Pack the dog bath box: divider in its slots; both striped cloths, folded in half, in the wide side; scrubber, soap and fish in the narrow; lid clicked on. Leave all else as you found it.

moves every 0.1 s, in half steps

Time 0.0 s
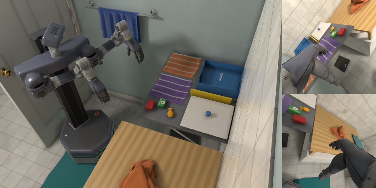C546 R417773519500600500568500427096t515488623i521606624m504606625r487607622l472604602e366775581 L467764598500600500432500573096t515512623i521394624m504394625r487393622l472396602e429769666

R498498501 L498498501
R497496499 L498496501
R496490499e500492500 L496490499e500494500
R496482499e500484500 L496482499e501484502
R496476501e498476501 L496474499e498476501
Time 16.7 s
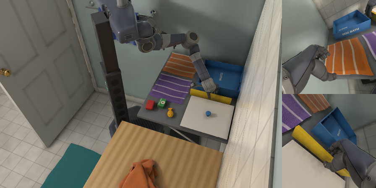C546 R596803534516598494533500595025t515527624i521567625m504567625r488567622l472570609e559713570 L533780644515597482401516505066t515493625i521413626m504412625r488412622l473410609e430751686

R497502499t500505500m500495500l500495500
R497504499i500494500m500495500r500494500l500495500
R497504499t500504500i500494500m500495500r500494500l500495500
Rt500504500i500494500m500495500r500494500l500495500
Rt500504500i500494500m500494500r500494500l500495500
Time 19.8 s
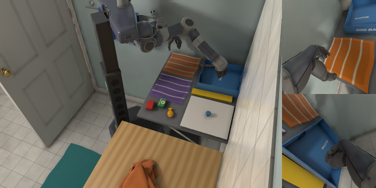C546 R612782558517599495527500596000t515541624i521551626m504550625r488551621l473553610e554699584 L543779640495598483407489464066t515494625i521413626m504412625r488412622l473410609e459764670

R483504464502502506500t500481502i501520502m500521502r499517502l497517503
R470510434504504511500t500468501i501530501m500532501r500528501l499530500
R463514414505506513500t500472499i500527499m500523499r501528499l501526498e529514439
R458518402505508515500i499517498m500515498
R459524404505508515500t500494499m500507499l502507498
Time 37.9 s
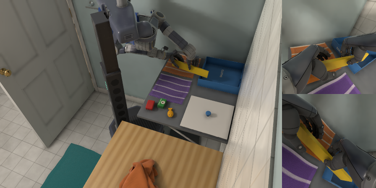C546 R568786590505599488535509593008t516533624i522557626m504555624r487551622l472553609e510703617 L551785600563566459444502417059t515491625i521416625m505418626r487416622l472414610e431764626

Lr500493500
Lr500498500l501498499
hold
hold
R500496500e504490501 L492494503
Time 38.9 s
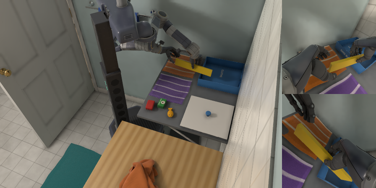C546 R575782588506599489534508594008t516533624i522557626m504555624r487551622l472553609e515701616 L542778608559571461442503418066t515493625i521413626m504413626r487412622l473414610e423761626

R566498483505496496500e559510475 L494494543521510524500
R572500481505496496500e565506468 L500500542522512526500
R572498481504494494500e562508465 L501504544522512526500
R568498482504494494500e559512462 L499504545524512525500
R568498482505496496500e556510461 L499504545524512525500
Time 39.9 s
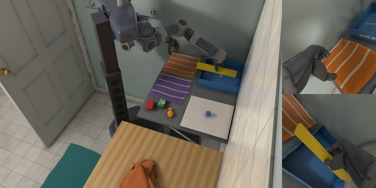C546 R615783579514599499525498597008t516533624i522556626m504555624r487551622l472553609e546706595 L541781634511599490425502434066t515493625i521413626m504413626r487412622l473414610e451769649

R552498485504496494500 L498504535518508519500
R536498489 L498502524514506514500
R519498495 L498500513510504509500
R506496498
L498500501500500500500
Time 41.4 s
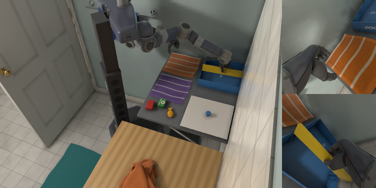C546 R623785577517598496523500597008t516533624i522556626m505555625r488551622l472553609e550709588 L541781639501600499422500437066t515493625i521413626m504413626r487412622l473414610e459768656

R496510499
R494508500
R494504502
R496504501501500502500
R498508501501500504500
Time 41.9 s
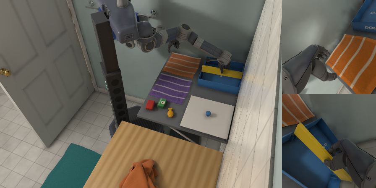C546 R623787577516599495523501597008t516533624i522556626m505555625r488551622l472553609e550710588 L541781639501600499422500437066t515493625i521413626m504413626r487412622l473414610e459768656

R499512498502500506500
R501514497
R499520498
R497524499
R497520499
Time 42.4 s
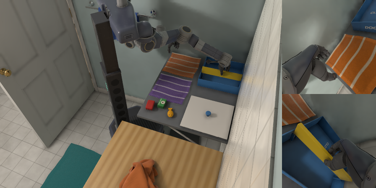C546 R623791577514599496522501597008t516533624i522556626m505555625r488551621l472553609e551713585 L541781639501600499422500437066t515493625i521413626m504413626r487412622l473414610e459768656

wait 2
R497502499
hold
R497502499502500499500t500521492i498487495m500497499
R497504497501500497500t500522492i498486495r501496498e503498497
R497508497501500496500t501523492e505498496
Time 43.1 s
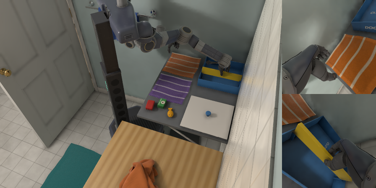C546 R623793577515599497522500597007t515534624i520556626m505555625r488551622l472553609e551713585 L541781639501600499422500437066t515493625i521413626m504413626r487412622l473414610e459768656

R497510499t501522492i500487495 Le503498508
R499512498
R499512498
R497512499 L497500499
R497514499
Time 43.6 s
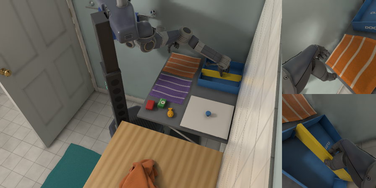C546 R623795577516599497522499597007t516534624i521556626m505555625r488551621l472553609e551714584 L541781639501600499422500437066t515493625i521413626m504413626r487412622l473414610e459767657

R497514499
R497512499
R497512499
R497514499
R497514499
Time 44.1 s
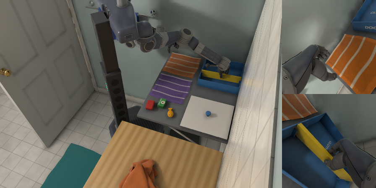C546 R623798577516599497522500597007t515534624i521556626m505555625r488551621l472553609e551716583 L541781639501600499422500437066t515493625i521413626m504413626r487412622l473414610e459767657

R497514499
R497514499
R497512499
R497512499
R497512499
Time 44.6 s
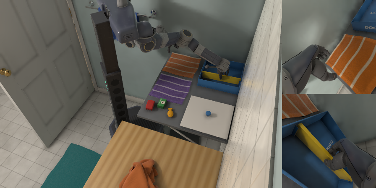C546 R623802577516599497522500597007t515534624i521556626m505555625r488551621l472553609e551718582 L541781639501600499422500437066t515493625i521413626m504413626r487412622l473414610e459767657

R497514499
R497514499
R497514499
R497514499
R499498498
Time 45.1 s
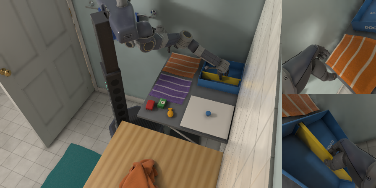C546 R623803577516599497523499597007t515534624i521556626m505555625r488551621l472553609e551719581 L541781639501600499422500437066t515493625i521413626m504413626r487412622l473414610e459767657

R497498499
hold
hold
R497500499
hold
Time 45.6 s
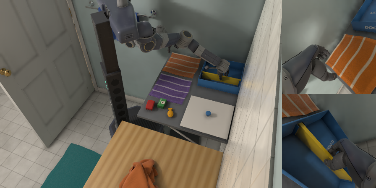C546 R623803577516599497523500597007t515534624i521556626m505555625r488551622l472553609e551719581 L541781639501600499422500437066t515493625i521413626m504413626r487412622l473414610e459767657

R497500499
R492500501
R485500505m500496498
R481500507
R481500507
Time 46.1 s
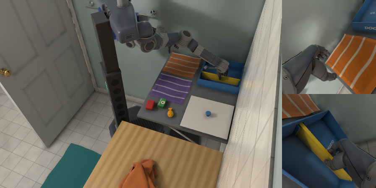C546 R622803577516599497523500597007t515534624i520556626m504555625r488551622l472553609e550719583 L541781639501600499422500437066t515493625i521413626m504413626r487412622l473414610e459767657

R485500505
hold
R491500503500498500500
hold
hold
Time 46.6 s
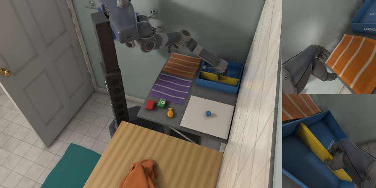C546 R620803578516599497522500597007t515534624i520556626m504555625r488551621l472553609e549719585 L541781639501600499422500437066t515493625i521413626m504413626r487412622l473414610e459767656

hold
R498500501
hold
R498502501t501520493i500488496r500496498
Rt500509497i500494498m500498499r500498499
R498500501t500499500i499500500m500501500r500501500
Rt500498500i499502500m500502500r500502500l500502500
Rt500498500i500503500m500503500r500503500l500504500
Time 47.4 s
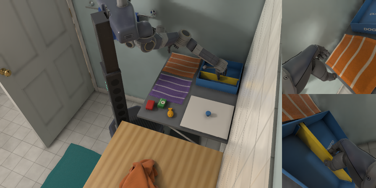C546 R620803578516599497522500598009t516532624i520557626m504555625r488552621l472553609e549719585 L541781639501600499422500437066t515493625i521413626m504413626r487412622l473414610e459767657

Rt500497500i500504500m500504500r500504500l500505500
Rt500492500i500510500m500511501r501511500l500514500
Rt500485500i500517499m500515500r500522500l499518500
Rt500486500i501517499m500515500l500520500
Rm500512500l500513500
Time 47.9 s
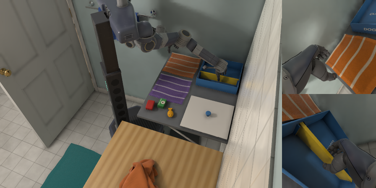C546 R620803578516599497522500598041t515518624i521575625m504572625r488573622l471574610e549719585 L541781639501600499422500437066t515493625i521413626m504413626r487412622l473414610e459767657

Rr500507500l501508500
Ri500501500m500504500
hold
hold
hold
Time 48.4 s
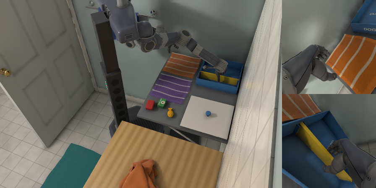C546 R620803578516599497522500598051t515514624i521579625m504579625r488580622l472582610e549719585 L541781639501600499422500437066t515493625i521413626m504413626r487412622l473414610e459767657

R497484499
R497462499
R491436505e498466524 L496502499499498498500
R482418515501502502500e490452538 L494504500499496496500
R462432537505508507500e473460550 L493506498499496496500
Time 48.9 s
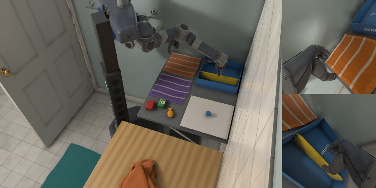C546 R618789581515599497523499597051t515514624i521579625m504579625r488580622l472582610e548712590 L541782639503600498423501436066t515493625i521413626m504413626r487412622l473414610e457768655

R438468563507514512500e454474561 L493508498499496496500
R426494578507516514500e444480563 L494510500499496496500
R423500583507518514500e437480561 L494510500496496495500
R423500581507518514500e433478556 L491512499495494493500
R422500579507516514500e436482546 L490514497497492492500
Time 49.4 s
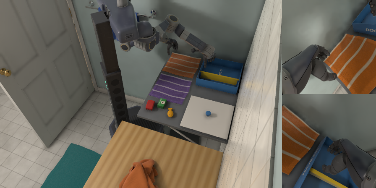C546 R597787602502600503539496592051t515514624i521579625m504579625r488580622l472582610e532705607 L540785639507600495427502432066t515493625i521413626m504413626r487412622l473414610e450769648

R424506578510518516500e438484539 L492516496497492492500
R426512578510518516500e436480536 L495522498497492492500
R439536562507514512500e454502521 L496544499
R458564543503508508500e475526507 L494570500
R478570521501504504500e494540496 L494572496
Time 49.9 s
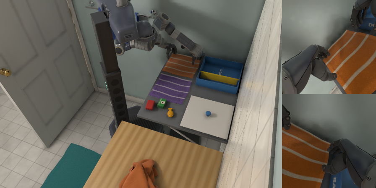C546 R581798619492599509550496586051t515514624i521579625m504580625r488580622l472582610e517705615 L538798638511599494430504429066t515493625i521413626m504413626r487412622l473414610e438767633

R492554507e504534492 L498554494
R498530501e506520494 L499530498
R499510498
hold
L497498499
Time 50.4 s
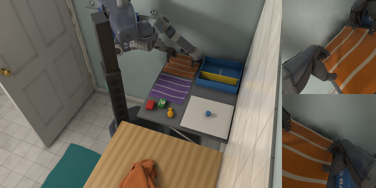C546 R581803619492599509551496586051t515514624i521579625m504580625r488580622l472582610e518709614 L538803638512599495430504429066t515493625i521413626m504413626r487412622l473414610e436766630

R497500499t500499500i500501500m500501500r500502500l500501500
R497506499t500492500i500508500m500508500r500508500l500508499 L497506499
R497516497 L497516497
R499522496500502500500 L497522497
R499522498 L499524498
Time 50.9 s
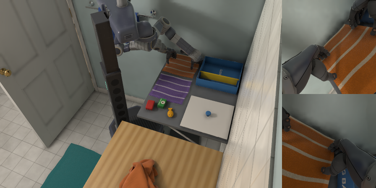C546 R581807619492599509551496586066t515507624i521587625m504587625r488588622l472590609e518712613 L538807638511599495430504429066t515493625i521413626m504413626r487412622l473414610e435766629

R497518499 L499520498
R497514499 L498514501
R498508501 L498508501
R497506499 L497506499
hold
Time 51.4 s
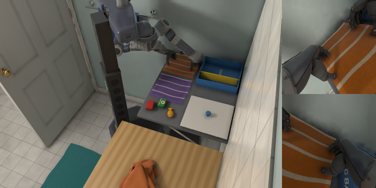C546 R580809619492599509551496586066t515506624i521587625m504587625r488588622l472590609e518714612 L538809638512599494430504429066t515493625i521413626m504412626r487412622l473414610e435765629

L500506500
Lt500501500
Rt500501500
Rt500504500i500497500m500499500r500498500l500498501 L497506499t500499500i500501500m500502500r500501500l499497499
Rt500507500i500494500m500495500r500495500l500493501 Lt500495500i500504500m500505500r500505500l499500499
R499504498l500494500 L497504499l499500499
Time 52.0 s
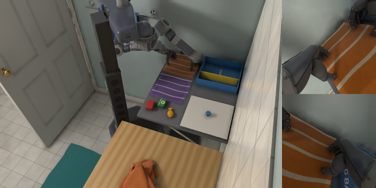C546 R580809619492599509551497586065t515506624i521586625m504587625r488587622l472589609e518714612 L538809638512599494430504429066t515494624i521413626m504413626r487413622l473414610e435766629

Ri500495500r500495500 Li500504500m500505500r500505500
R499502498t500502500i500495500m500495500r500495500l500497500 L498502501t500495500i500504500m500506500r500505500
Ri500495500r500495500l500495500 Li500505500r500505500l499497498
R500502500501500497500i500495500m500495500r500495500l500495500 Lt500499500i500505500m500506499r500505500l499493498
R497504499i500495500m500495500r500495500l500496500 Li500505500m500506499r500505500
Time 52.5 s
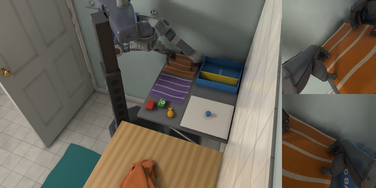C546 R581809619492599509551496586058t515506624i521576625m504582625r488578622l472579609e518714612 L538809638511599494430504429058t515493624i521421626m504419626r488422622l473416611e435765629

Ri500495500m500495500r500495500l500495500 Lt500499500i500505500m500506500r500505500
Ri500496500m500495500r500495500l500495500 L499504498i500505500m500505500r500505500
Ri500496500m500495500r500495500l500495500 Li500506500m500505500r500506500
R499502498i500496500m500495500r500495500l500495500 Li500506500m500506500r500505500
R499504498i500496500m500495500r500495500l500495500 L497502499i500506500m500506500r500506500
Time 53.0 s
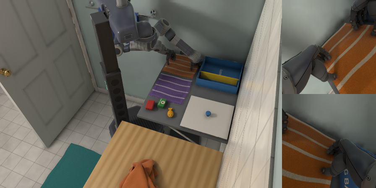C546 R581809619493599509551496586052t515506624i521569625m504577626r488570622l472571609e518714612 L538809638512599494430504429051t515494624i521430626m504427626r488430622l473413610e435766629

Ri500495500m500495500r500495500l500495500 Li500506500m500506500r500506500l500497499
Ri500495500m500494500r500495500l500495500 L497504499i500506499m500506499r500506500
Ri500495500r500495500l500495500 Li500506500m500506499r500506500
Ri500495500m499494499r500495500l500495500 Li500505500m500506499r500506500
Ri500495500m499493499r500495500l500494500 Li500505500m500506500r500506499
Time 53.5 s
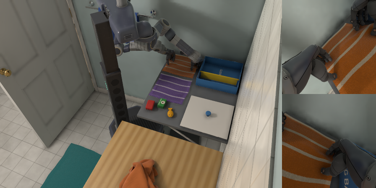C546 R581809619493599509551495586048t515505624i521562625m504573626r488562622l472563609e518714612 L538809638512599494430504429043t515494624i521439626m504434625r488439622l473411609e435765629

Ri500495500r500495500l501494500 Li500506500m500505500r500506499
R499502496i500495500m500494500r500495500l501494500 Li500505500m500506500r500506500
Ri500495500m500494500r500495500l500494500 Li500506500m500507499r500505500
R499504496i500494500m500494500r500494500l500495500 Li500506500m500502499r500505500
Ri500494500m500493499r500494500l500494500 Li500506499r500506500
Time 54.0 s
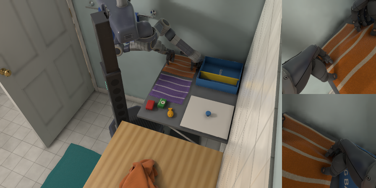C546 R581809620493599510551495586040t515506624i521555626m504567626r488554622l472554609e518714612 L539809638512599495430505429038t515495624i521447626m504437626r488447622l473411609e435765629

Ri500494499m500498499r500494500 L497504497t500495500m500503499r500503500
Rt500508501m500497499r500499499l500499500 Lt500489500i500504499m500506499
Rt500515500i500496499m500495499l500503500 Lt500484499i500505498m500507498r500501499
Rt501520499i499495498m500493498 Lt501480498i499507497m500508497r500502500l500499500
Rt501523497i499492497m500491498r500499500l500500499 Lt501483498i499507497m500509498r500503500
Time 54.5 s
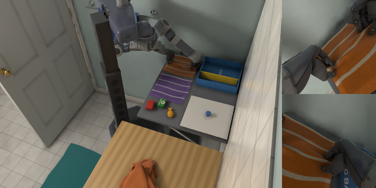C546 R580809619493599509551496586026t515514624i521547624m504563626r488551621l472552609e518714612 L538809638512599494430504429019t516483624i521456623m504441625r488450622l472411609e435765629

Rt501520497i499492497m500492498r500496500l500497500 Lt500487499m500507499
Rm500493499 Lt500491499m500506500
Rt501512498m500493499 Lt500491499m500505500
Rt501512498 Lt500491498m501505499
Rt501513498m501493499 Lt500490498m501505499
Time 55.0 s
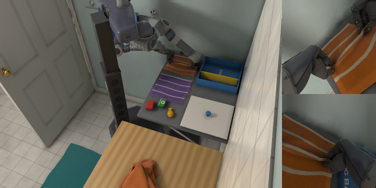C546 R581809619493599510551495586009t515526624i520544623m504556625r488547621l472550610e518714612 L538809638512599495430504429007t516475624i520457623m504449625r488452622l472410609e435765629

Rt501513498m501493499 Lm500505498
Rt501513497 Lm500504499
Rt501513497m500494498 Lt500490498
hold
R496492495m500495498 L497492499m500503499
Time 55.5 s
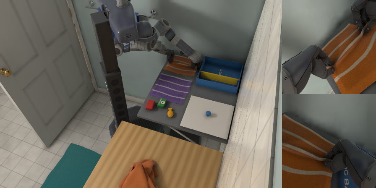C546 R581809619493599510551495586006t515528624i521545624m504552625r488547621l472549609e518714612 L538809638512599495430505429005t517474624i520456623m504452625r488453622l472410609e435765629

R496476495498500501500 L497476499497498499500
R497460499498500501500t502513497 L499460498498498494500t500490498m500503499
R496452501498502501500 L500452500498498494500
R498442507496502501500e490458512 L503442508497496492500
R504428518496502499500m500498499e486448514 L505430515497494491500t500490497m500502499
